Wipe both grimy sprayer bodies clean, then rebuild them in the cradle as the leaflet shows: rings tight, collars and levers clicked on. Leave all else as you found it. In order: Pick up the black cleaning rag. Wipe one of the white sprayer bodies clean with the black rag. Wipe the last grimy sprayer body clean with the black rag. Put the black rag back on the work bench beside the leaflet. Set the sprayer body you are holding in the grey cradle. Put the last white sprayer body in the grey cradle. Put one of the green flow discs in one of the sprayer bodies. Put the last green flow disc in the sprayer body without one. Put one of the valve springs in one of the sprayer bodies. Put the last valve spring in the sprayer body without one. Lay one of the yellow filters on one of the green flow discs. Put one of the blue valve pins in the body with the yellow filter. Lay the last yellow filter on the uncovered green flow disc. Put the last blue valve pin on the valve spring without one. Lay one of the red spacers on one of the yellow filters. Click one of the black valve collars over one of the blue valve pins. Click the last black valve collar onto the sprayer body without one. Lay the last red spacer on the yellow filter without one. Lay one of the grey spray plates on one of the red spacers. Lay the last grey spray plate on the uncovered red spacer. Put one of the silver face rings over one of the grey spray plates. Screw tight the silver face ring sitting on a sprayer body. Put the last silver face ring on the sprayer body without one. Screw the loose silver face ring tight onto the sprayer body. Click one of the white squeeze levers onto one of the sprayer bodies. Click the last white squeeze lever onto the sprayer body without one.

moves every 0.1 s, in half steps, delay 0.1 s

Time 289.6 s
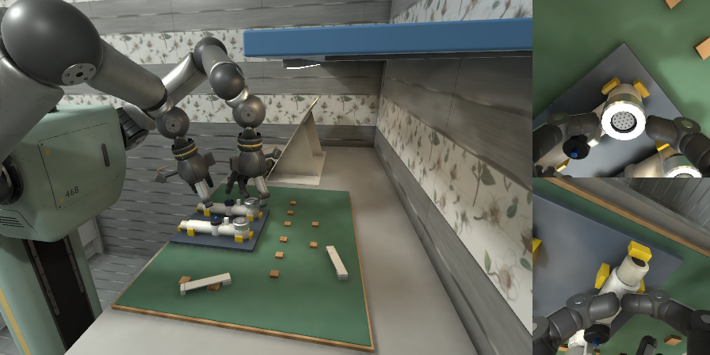C521 R461586421526596509467500595000t500489628i523598633m500507628r477597633e437491345 L489581415498600502565503424036t500528628i523405636m500474630r477408638e458491478

Rm500502502 L497500501500492500500t500500501i500499499
Ri500500499r500501500 Li500496497
Ri500501499 Li500496497
Rr500501500 L498498499500504500500i500490492m500503500r500489491
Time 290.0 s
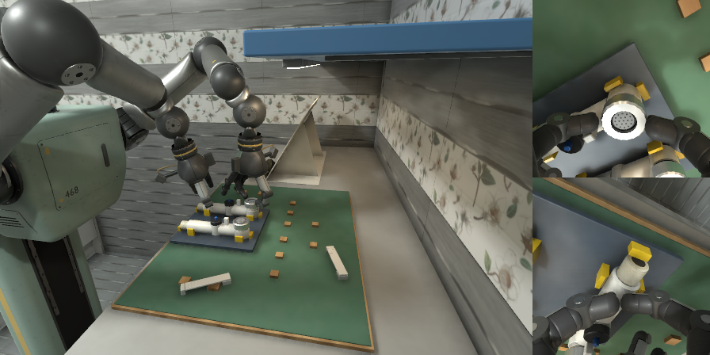C521 R460586421526596509467500595000t500489628i523597633m500507628r477599632e437491345 L489581415498600502568503427036t500529629i523405636m500474630r477408638e458491478

L498500499500508500500t500498500m500502500r500490492
Rr500501499 L498500499500514500500t500496499i500496497m500505499r500495496
L498498499500522500500i500502501m500504498r500504503
L497498501501544498500t500496499i500504503m500504499r500506505
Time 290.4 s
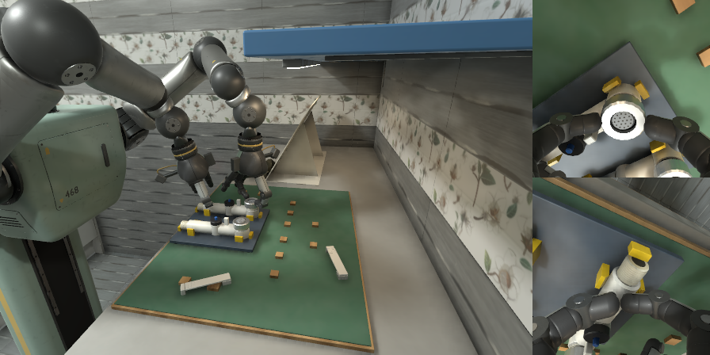C521 R460586421526596509467500595000t500489628i523599632m500507628r477599633e437491345 L489581415498600502562503421032t500527629i523399631m500477630r477400631e458491478

Ri500501500r500502498 L497500501501580498500t500496499i500505504r500506505
Rr500503497 L498500499502604501500t500495499i500506505m500504499r500507505e485478485
L498500499502614501500t500495498i500507505m500505498
Ri500501499 L497500501500618500500t500494498i500506504m500507498r500505503
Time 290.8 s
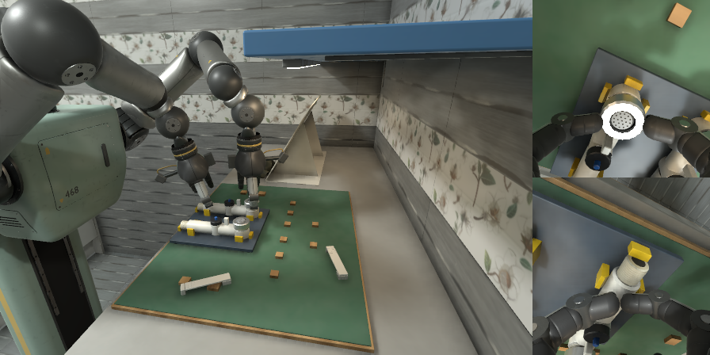C521 R460586421526596509467500595000t500489628i523599632m500507628r477597634e436491345 L489581415500600503504503400031t500527629i523406636m500478630r477408638e456487477

L499500502500618500500t500493497i500505503m500508497r500506504
L499500502500614500500i500506504r500507504e480478490
L498500499500616500500i500507504r500507504
L498500499501588498500
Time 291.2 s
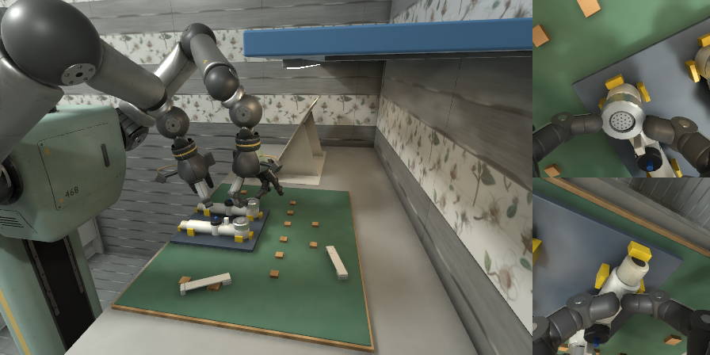C521 R460586421526596509467500595000t500489628i523598633m500507628r477596635e436491345 L490581414503600502418503443031t500527629i523414642m500477630r477416642e450481475

L499500502501542498500r500504502
L499500502500512500500i500503501
hold
Li500503501r500503501
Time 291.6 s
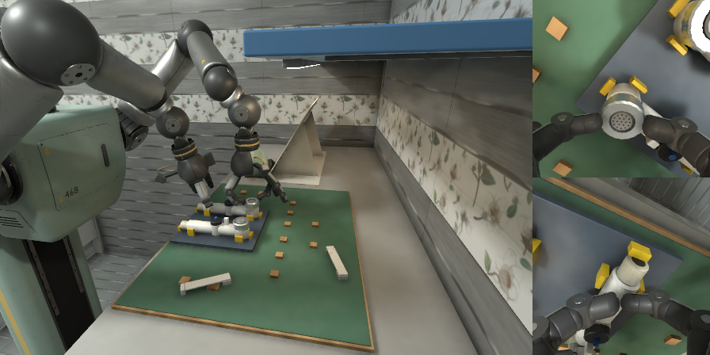C521 R460586421526596509467500595000t500489628i523598633m500507628r477596635e436491345 L490581414503600501409503460031t500526629i523419644m500477630r477419644e449480475

L499500502500496500500t500497499i500501500m500504499r500501500
L499500502500490500500t500499500i500498499m500501500r500499500
L499500502500466500500t500501500m500499500
L499500502499432502500
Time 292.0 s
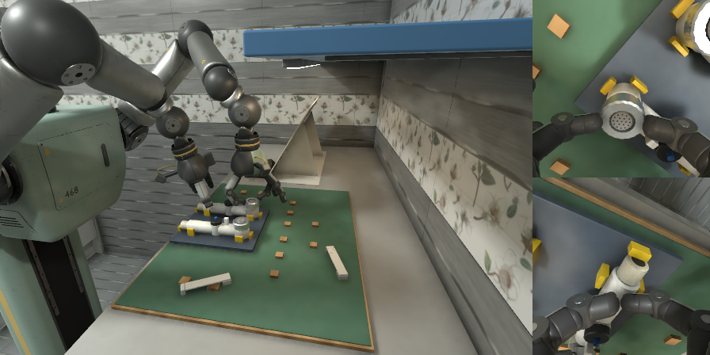C521 R460586421526596509467500595000t500489628i523598633m500507628r477596635e436491345 L490581415503600501411503454032t500527629i523419644m500477630r477420644e450480475

L498500499497410501500t500501500i500499500m500498500
L498500499498406499500t500501500m500498500
L498500499500402500500t500501500
L498500499499404502500t500501500e514516502
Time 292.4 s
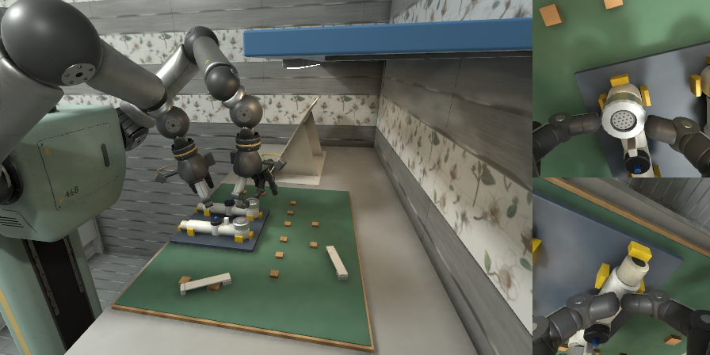C521 R460586421526596509467500595000t500489628i523598633m500507628r477596635e437491345 L489581415501600502459502409035t500528629i523417643m500475630r477419644e453484477

L498498499500404500500t500501500
L496498500500404500500
L496500500502404501500i500497498m500499500r500496498
L496500498502402501500t500499500i500492495r500491495
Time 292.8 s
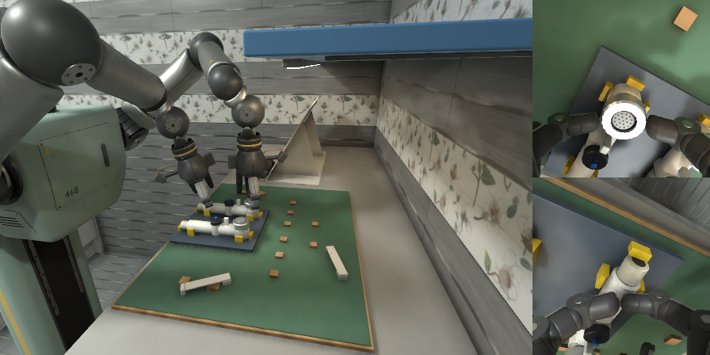C521 R460586421526596509467500595000t500489628i523598633m500507628r477596635e437491345 L489581415499600502539503408037t500529629i523417643m500475630r477418644e457489478

L496500498502424501500r500492495
L498500499500466500500
L498498499501492498500
hold
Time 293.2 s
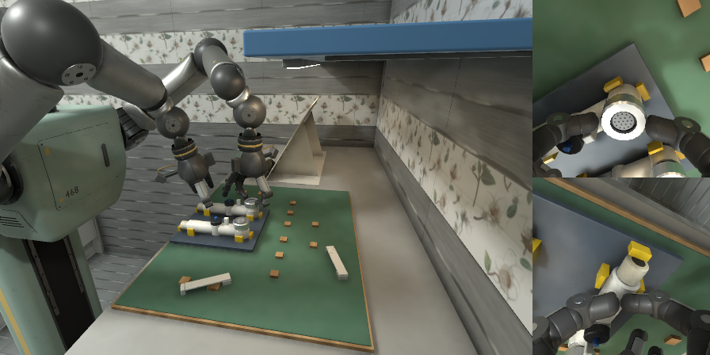C521 R460586421526596509467500595000t500489628i523598633m500507628r477596635e437491345 L489581415498600502568503427037t500529629i523410639m500474630r477411640e459491479

hold
L498498499500506500500i500487491m500503500r500487490
L500498500500512500500t500498500i500488491m500502500
L500498500500518500500t500496499i500494495m500505498r500493494
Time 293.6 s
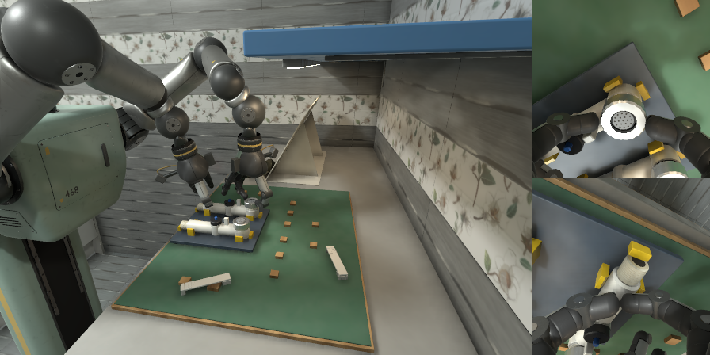C521 R460586421526596509467500595000t500489628i523598633m500507628r477596635e437491345 L489581415498600503565503424035t500528629i523400632m500476630r477402633e459491478

L497498501500530500500t500496499i500502502m500505498r500504503e494490493
L497498501500562500500t500496499i500503502
L497500501500594500500t500496499i500501501
L498500499502612501500t500495498i500502502m500505499r500506504
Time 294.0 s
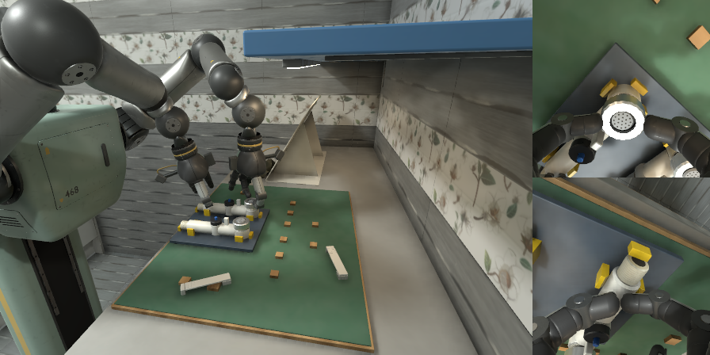C521 R460586421526596509467500595000t500489628i523598633m500507628r477596635e437490345 L489581415499600503525503403032t500527629i523404635m500478629r477405635e456488477

L498500499502614501500t500494498i500506504m500506498r500507504e482476486
L498500499500616500500t500494498i500505504m500507498r500507504
L497500501500614500500i500506504r500507504
L499500502500618500500t500494498i500506504
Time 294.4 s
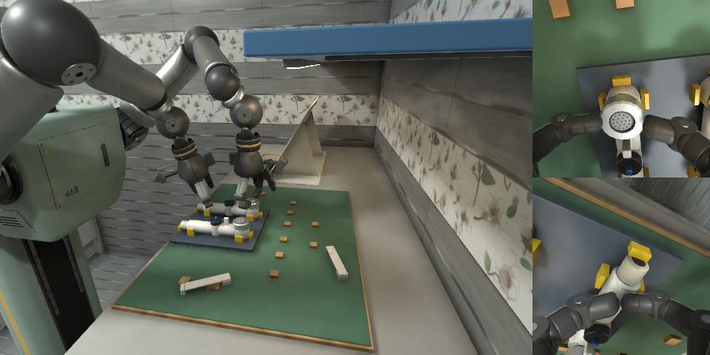C521 R460586421526596509467500595000t500489628i523598633m500507628r477596635e437490345 L490581415502600503451503413031t500527629i523408638m500477630r477412639e453484475

L500500500500608500500i500503502m500508497r500505503
L500500500500564500500i500503502r500505503
L499500502500522500500
Lr500505503
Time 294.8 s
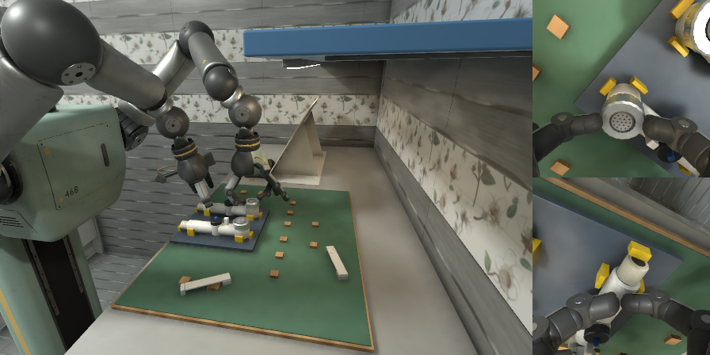C521 R460586421526596509467500595000t500489628i523598633m500507628r477596635e437491345 L490581414503600501409503459031t500527629i523413641m500477630r477418643e450481475

hold
Lt500495498m500506498r500502501
L499500502500494500500t500498499m500502499r500499499
L499500502500482500500t500501500m500499500r500498499e500500496
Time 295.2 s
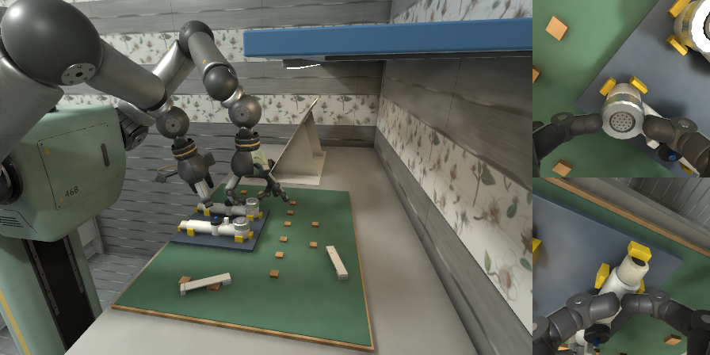C521 R460586421526596509467500595000t500489628i523598633m500507628r477596635e437491345 L490581414503600501409503459031t500527629i523414642m500477630r477421645e450481475

L499500502498450499500
L497500501498418499500t500501500m500498500
L498500499497404501500t500501500m500498500
L500500500499404502500t500501500
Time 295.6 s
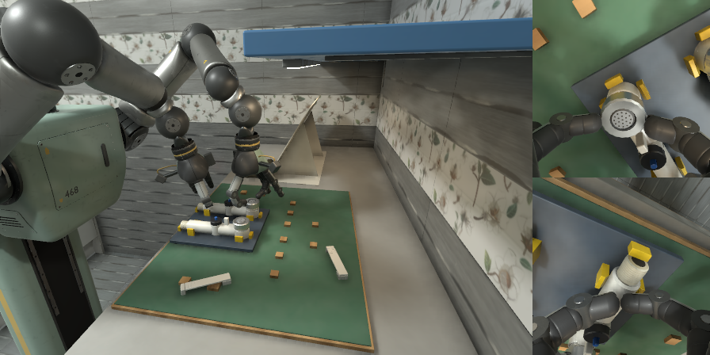C521 R460586421526596509467500595000t500489628i523598633m500507628r477596635e437491345 L489581415502600501435502424034t500528629i523414642m500476630r477419644e451482476

L498500499499402502500t500501500
L496498500500404500500t500501500
L496498500502404501500e513516499
L496500498502404501500t500499500i500494496m500499500r500493496
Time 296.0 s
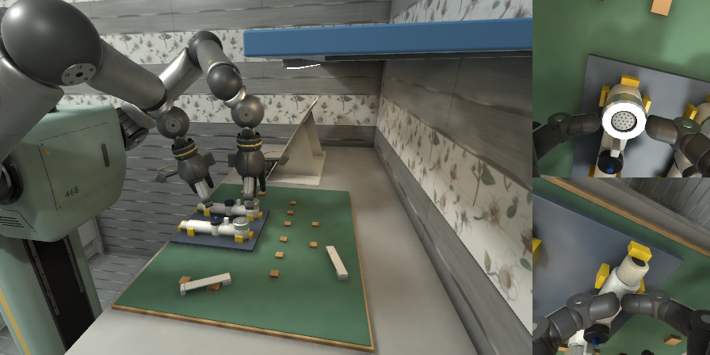C521 R460586421526596509467500595000t500489628i523598633m500507628r477596635e437491345 L489581415499600502513502401036t500529629i523414642m500475630r477419644e456488478

L496500498502404501500t500499500
L498500499502410501500
L498498499503444499500
L498498499501482498500
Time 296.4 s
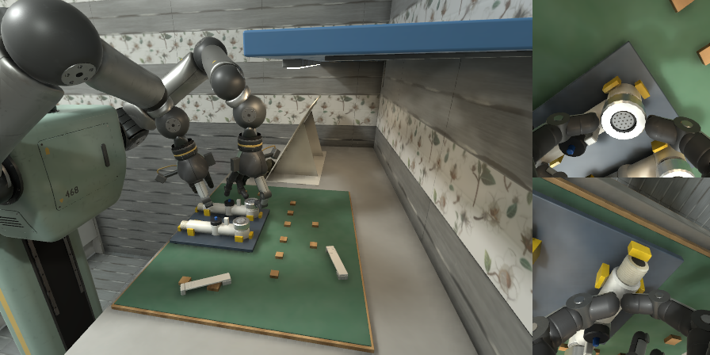C521 R461586421526596509467500595000t500489628i523598633m500507628r477596635e436491345 L489581415498600503567504426036t500529629i523408638m500474630r477413640e459491478

hold
L497500501
Li500489491m500501500r500485489
L498500499500506500500t500499500
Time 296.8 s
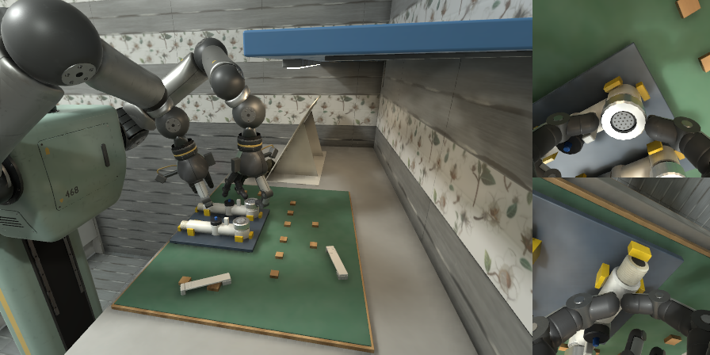C521 R460586421526596509467500595000t500489628i523598633m500507628r477596635e436491345 L489581415498600502568503427036t500529629i523406637m500474630r477410638e459491479

L498498499500510500500t500497499i500493494m500503499r500489492
L498498499500518500500t500496499i500501500m500505499r500501501e495492491
L498498499500530500500i500505504r500506505
L497500501500562500500t500496499i500506505
